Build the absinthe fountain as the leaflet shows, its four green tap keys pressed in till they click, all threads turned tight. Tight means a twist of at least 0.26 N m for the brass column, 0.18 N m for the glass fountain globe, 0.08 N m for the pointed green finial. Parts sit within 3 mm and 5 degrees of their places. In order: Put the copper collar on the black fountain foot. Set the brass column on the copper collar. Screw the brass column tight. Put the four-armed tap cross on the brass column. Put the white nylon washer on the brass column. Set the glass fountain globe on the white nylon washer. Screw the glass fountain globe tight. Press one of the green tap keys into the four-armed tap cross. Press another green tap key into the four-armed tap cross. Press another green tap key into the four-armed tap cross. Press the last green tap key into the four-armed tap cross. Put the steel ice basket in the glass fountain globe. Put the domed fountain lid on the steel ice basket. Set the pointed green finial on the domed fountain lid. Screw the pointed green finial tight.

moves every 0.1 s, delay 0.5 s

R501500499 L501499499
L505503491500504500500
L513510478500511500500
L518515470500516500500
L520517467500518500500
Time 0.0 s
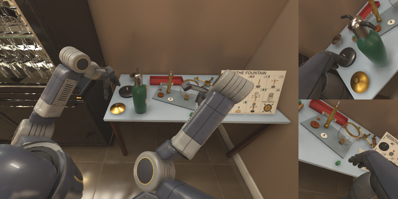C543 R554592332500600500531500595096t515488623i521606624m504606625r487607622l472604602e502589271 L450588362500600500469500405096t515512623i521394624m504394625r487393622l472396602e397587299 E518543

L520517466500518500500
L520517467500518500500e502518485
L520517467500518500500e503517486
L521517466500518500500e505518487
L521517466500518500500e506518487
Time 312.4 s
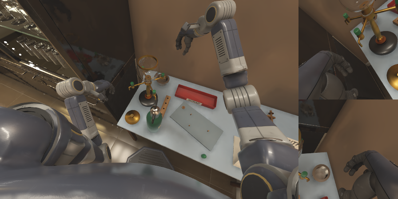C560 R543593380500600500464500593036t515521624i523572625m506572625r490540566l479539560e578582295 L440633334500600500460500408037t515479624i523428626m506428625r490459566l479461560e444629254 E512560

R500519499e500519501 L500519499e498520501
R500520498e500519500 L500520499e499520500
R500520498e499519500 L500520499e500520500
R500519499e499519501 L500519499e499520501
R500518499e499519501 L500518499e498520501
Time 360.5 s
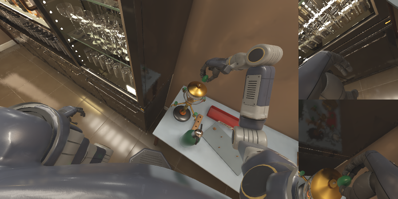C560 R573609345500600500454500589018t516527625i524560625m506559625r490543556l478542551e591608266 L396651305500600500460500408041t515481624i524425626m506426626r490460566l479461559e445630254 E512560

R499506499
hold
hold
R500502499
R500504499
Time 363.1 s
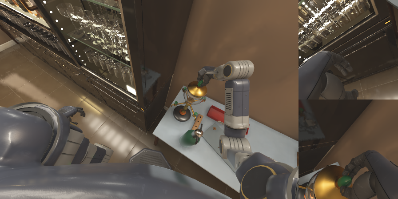C560 R572621347500600500509500600018t514527624i523560625m506559625r490543556l478542551e581618261 L396651305500600500460501408041t515481624i524425626m506426626r490460566l479461559e445630255 E512560

R501503497500524499500
R500503497499509500500
hold
hold
R501503498t502519495i499492498m500489495
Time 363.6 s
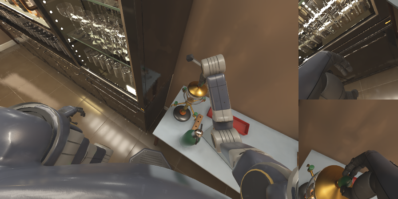C560 R573621347500600501576500565018t514527624i523560625m505559625r490543556l478542551e574616269 L396651305500600500460500408041t515481624i524425626m506426626r490460566l479461559e445630255 E512560

Rt501507498i500497499m500496498
Rt500499500i500501500m500501500
Rt500498500i500502500m500502500
R499501497t500497500i500503500m500503500
R497498497500496500500t500496500i500504500m500504500
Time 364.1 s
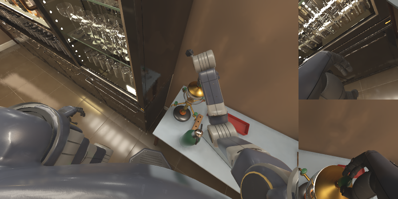C560 R573621346501600500588499547018t514527624i523560625m505559625r490543556l478542551e572614273 L396651305500600500460501408041t515481624i524425626m506426626r490460566l479461559e445630255 E512560

R498497497500477500500t501494500i500511500m500511500r500500503l500499504e510504487
R500498498500458501500t501497500i500509500r500499504l500499503
R501499498500449501500m501507500r500498507l501498505
R501499498501447500500r500499504l500500503
R501499499501448500500r500501503l500500503
R501500500500448501500r500500502l500500502e520495492
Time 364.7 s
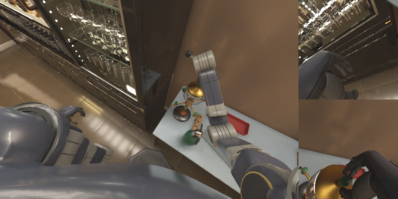C560 R572621346501600500584500554028t514522624i524565625m505565625r490543556l478541551e572614272 L396651305500600500460500408041t515481624i524425626m506426626r490460566l479461559e445630254 E512560

R501500500500447501500r500500502
R500499499501447501500l501500501
R500499499501447501500r500499501l501500501
R501499499500448501500r500499501
R500498499500448500500r500499501l500499501
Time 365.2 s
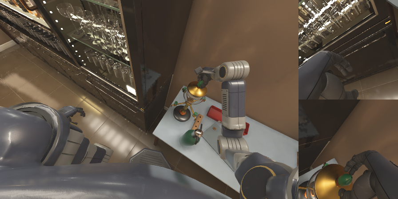C560 R572621346501600499504500600038t514520624i524573625m506573625r490542563l478540557e580618261 L396651305500600500460501408041t515481624i524425626m506426626r490460566l479461559e444630255 E512560

R499498499500447500500
R499499499500447501500
R500499499500451501500
R500499499501470500500
hold
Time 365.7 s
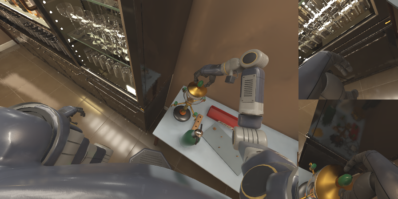C560 R572621346500600500417500556039t514520624i524573625m506573625r490540565l479540559e591608266 L396651305500600500460500408041t515481624i524425626m506426626r490460566l479461559e444630255 E512560

R500500498500499500500
hold
hold
hold
R500499499
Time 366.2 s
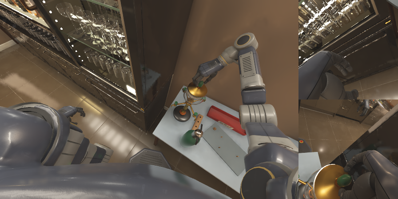C561 R572621346500600500402500482039t514520624i524573625m506573625r490540566l478539559e593591282 L396651305500600500460500408041t515481624i524425626m506426626r490460566l479461559e445630254 E512560

Rt501505500i500496500m500496500
R501500498
R502500499i500496500m500496500
Rt500504500i500496500m500496500
Ri500496500m500496500
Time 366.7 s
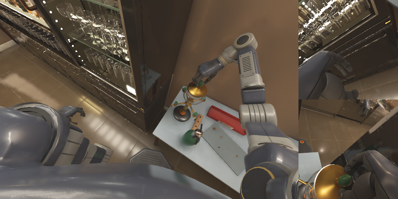C560 R572621346499600500402499482039t514520624i524573625m506573625r490540566l478539559e593591283 L396651305500600500460500408041t515481624i524425626m506426626r490460566l479461559e444630254 E512560

Rt500503500i500496500m500496500
Rt500504500i500498500m500496500
Ri500501500m500496500
Rt500499500m500499500
R500500498t500508498i499495499m500497499r500500499
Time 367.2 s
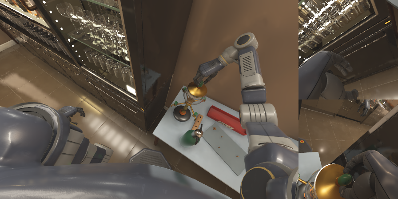C560 R572621346500600500402499482027t515526624i524567625m506568625r490540566l478539559e593591283 L396651305500600500460500408041t515481624i524425626m506426626r490460566l479461559e444630254 E512560

Rt501518495i499490498m500493497r500500497l501501498e503498499
R499499498t502518495
R499501498i499492498m499492497r500500497l501501497e504497499
R500505498t502517495i499491498r500500497e504497498
R500507498500512500500t502518494i499491497m499491497r500500497l500500498e505508489
R500507498500534499500t502520493i498489497m500490497r500500497l500500498
R501506498500548500500t503524491m500490496r500500497l500500498
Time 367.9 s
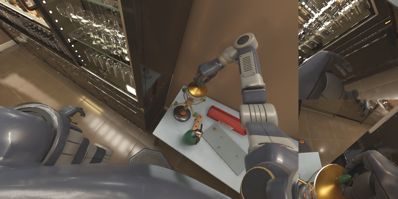C560 R572621346500600500402499482020t515530624i523564625m506564625r490540565l479539559e593591282 L396651305500600500460500408041t515481624i524425626m506426626r490460566l479461559e444630254 E512560

R502506499500553500500t504525491i498489497l500501498
R501506499499553500500r500501498l500501498
R500506499499553500500i498488496l500501498
R500506499500554500500
R501506499500554500500r499501499l500501499
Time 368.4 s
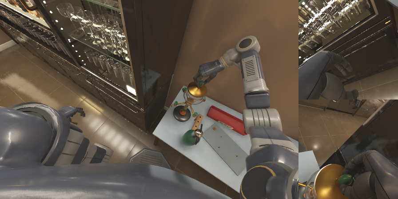C560 R572621346500600500400500505018t515530624i524563625m506562624r490540560l479540555e597595277 L396651305501600500460501408041t515481624i524425626m506426626r490460566l479461559e445630255 E512560

R501506499499553500500
R501506499499553500500
R501506499500553500500r500502499
R501506499500554500500
R501506499499554500500
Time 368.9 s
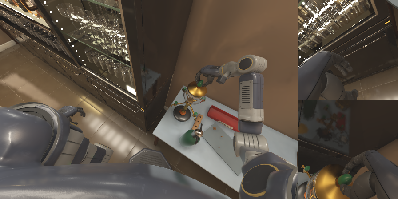C560 R572621346500600500451500587018t515530624i524563625m506562624r490541557l478541552e591612261 L396651306500600500460501408041t515481624i524425626m506426626r490460566l479461559e445630255 E512560

R501506500499554500500
R501506500499542499500
R501506499499520499500
hold
hold
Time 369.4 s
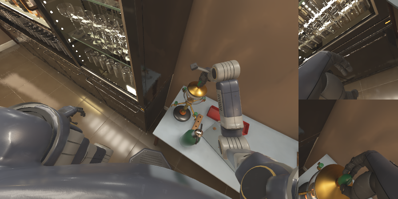C560 R572621346500600501548499588018t515531624i524563625m506562624r490543556l478542551e580617263 L396651306500600500460501408041t515481624i524425626m506426626r490460566l479461559e445630255 E512560

R502503498t503518494i499491497m500492497
R502501498t501506498i499497499m500497499
R502500499t499499500i500501500m500501500
R501499498499497500500t499498500i500502500m500502500
R501499498500478500500t500498500i500503500m500504500e511505486
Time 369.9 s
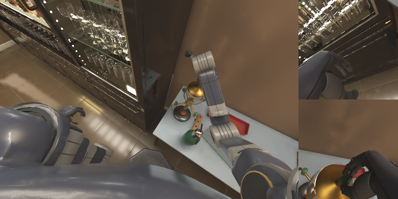C560 R572621346501600501588499547018t515531624i524563625m506562624r490543556l478542551e575614273 L396651306501600500460501408041t515481624i524425626m506426626r490460566l479461559e445630255 E512560

R501500498500457501500t500497500i500504500m500504500
R501500497500449501500t500492500i500507500m500508500r500498503l501498503
R501499498500448500500t500494500r500497504l500499503
R501499499501447500500r500498506l500498505
R501499500501447501500l500499503e520494489
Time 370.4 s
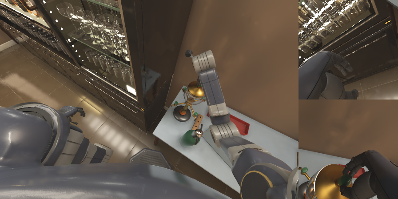C560 R572621346501600500587500549022t515528624i524565625m506564625r490543556l478542551e574613272 L396651305500600500460500408041t515481624i524425626m506426626r490460566l479461559e445630254 E512560

R501499500500447501500m500501500
R501499500500447500500r500500502l501500502
R501499499501448501500m500500501r500500502
R500499499501448501500r500500502
R500499499500447501500r500500502l500500502
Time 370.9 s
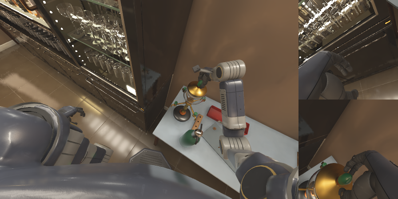C560 R572621346500600499514501599037t515521624i524573625m506573625r490540560l478540555e582617260 L396651305500600500460501408041t515481624i524425626m506426626r490460566l479461559e444630255 E512560

R500499499500447501500r500500502
R499499499501448500500
R499499499501451500500
R499499499500470500500
R500499499500490500500
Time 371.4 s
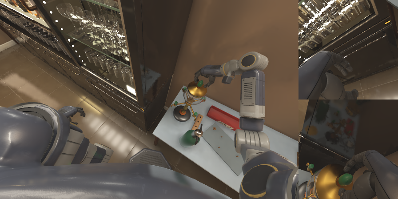C560 R572621346500600500423500564038t515521624i524573625m506573625r490540564l479540558e593607265 L396651305500600500460500408041t515481624i524425626m506426626r490460566l479461559e444630255 E512560

hold
hold
hold
R500500499
hold
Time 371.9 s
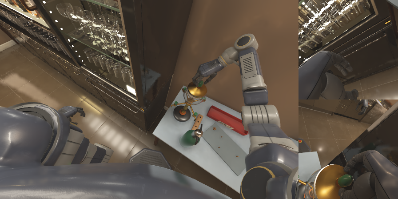C561 R572621346500600500401500483038t515521624i524573625m506573626r490540566l478540560e594590281 L396651305500600500460500408041t515481624i524425626m506426626r490460566l479461559e445630254 E512560

R499501499
hold
hold
hold
R501499499t500504501i500496501m500495500
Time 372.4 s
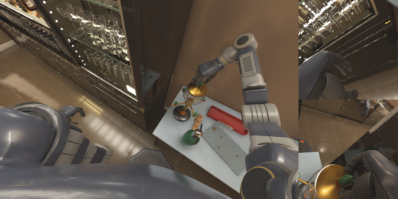C560 R572621346500600500402500482038t515521624i524573625m506573626r490540566l478540560e594590282 L396651305500600500460500408041t515481624i524425626m506426626r490460566l479461559e444630255 E512560

hold
Rt500504500i500495500m500495500
Rt500506500i500493500m501495500
Rt500506500i500493500m501495500
Rt500505500i500494500m500494500
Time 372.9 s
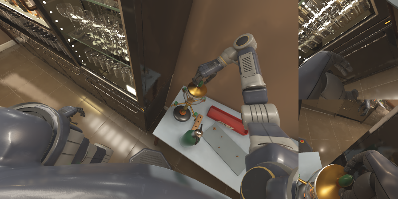C560 R572622346500600500402500482037t515521624i524573625m506573626r490540566l478540560e594590282 L396651305500600500460500408041t515481624i524425626m506426626r490460566l479461559e445630254 E512560

Rt500501499i500497499m500499499
Rt501510497i499494498m499495498r500500499l501500499
Rt502520494i498490497m499492496r500500497l501500497
Rt503527491i498487496m499488495
R500499498r500500497l501500497
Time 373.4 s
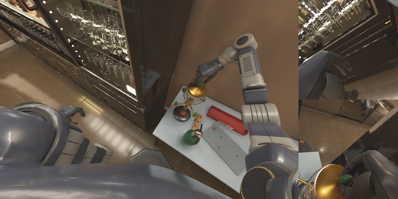C560 R572621346500600500402500482022t515528625i524564626m507565626r490540566l478540560e594590282 L396651305500600500460500408041t515481624i524425626m506426626r490460566l479461559e445630254 E512560

R500500498i497486495m500488495r500500497
R500503498l500500498
R500506498500504500500r500500497l500500498
R500507498500523500500
R500506499500542500500r500501497l500501498e506531468
R501506499500551500500
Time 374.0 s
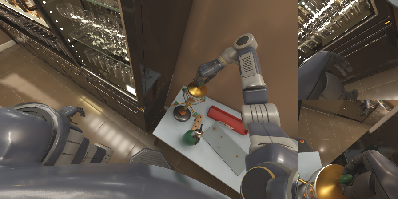C560 R572622346500600500402500482018t515530624i525562626m505563625r490540562l479540556e594590282 L396651305500600500460500408041t515481624i524425626m506426626r490460566l479461559e444630254 E512560

R501506498499553500500
R501506499499554500500t503525491r500501498l500501498
R501506499500554500500
R502506499500553500500
R502506498500553500500r499501499
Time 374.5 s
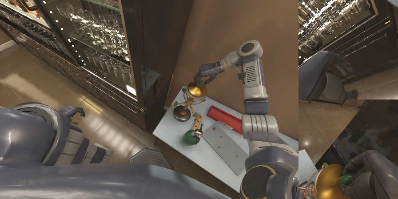C560 R572622346500600501403500524017t514530624i524562625m506563625r490541558l479540553e596597275 L396651305501600500460501408041t515481624i524425626m506426626r490460566l479461559e445630255 E512560

R502506498499554500500
R501506498499554500500
R501506498499553500500e484503511
R501506498499553500500e487497519
R501506498499554500500e485493527
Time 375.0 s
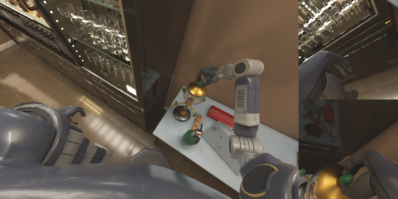C560 R572622346500600500469500595017t514531624i524562625m506563625r490542556l478541551e589614260 L396651306501600500460501408041t515481624i524425626m506426626r490460566l479461559e445630255 E512560

R501506497499550500500e483490529
R501505497499531499500
R501505497499511499500
hold
hold
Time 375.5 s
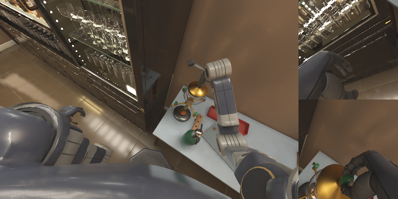C560 R572622346500600501564500577017t514531624i524562625m506563625r490542556l478542551e580617264 L396651306500600500460500408041t515481624i524425626m506426626r490460566l479461559e445630255 E512560

R501502497t502513496i499493498m500494498
R501499497t499500500i500499500m500499500
R501498498t500498500i500501500m500501500
R501497498500497500500t500498500i499502500m500502500
R501497498500478500500t500497500i499504500m500504500
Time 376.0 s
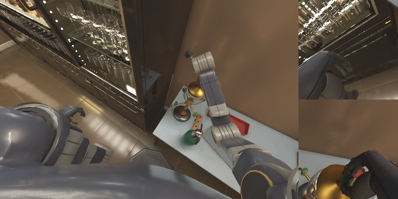C560 R572622346501600501588499548017t514531624i524562625m506563625r490542556l478542551e575613272 L396651305501600500460501408041t515481624i524425626m506426626r490460566l479461559e445630255 E512560

R501498498500457500500t500493500i500509500m500508500r500499502l500499501
R501499498500449501500t500493500i500509500r501497503l501497503
R501500498500448501500t501495500r500499506l501498505e517505476
R501500499501448500500m501501500r500499504
R500500500501447500500r500500503l500500502
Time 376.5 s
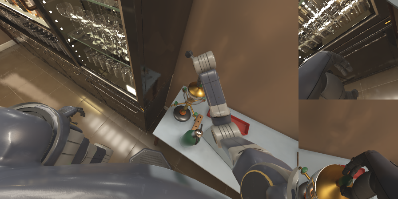C560 R572621345501600500585500553023t514527624i524564626m506566626r490542556l478542551e575613272 L396651305500600500460500408041t515481624i524425626m506426626r490460566l479461559e445630254 E512560

R500499500500447501500r500500502l500500503
R500499500500447501500i500499500r500500502
R500499499500447501500r500500502
R501499499500448501500r500500502l501500502
R500499499500448501500r500500502
